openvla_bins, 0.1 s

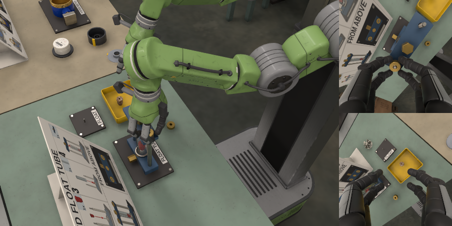R -120 -139 1090, -36 71 61, 23 -56 79, 54, tips 18 -35 146, 18 35 146, -18 35 147, -18 -35 147. L -53 47 927, -2 61 79, 53 -66 53, 11, tips 18 13 146, 18 -14 146, -18 -14 147, -18 14 147. Base. Camera 962, 2 -61 -79

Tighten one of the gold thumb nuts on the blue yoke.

128 128 128 128 128 128 108 128 128 128 128 128 128 128 128 128 128 128 128 128 128 128 128 128 128 10 128 124 128 128 132 127 128 133 128 128 124 128 128 128 128
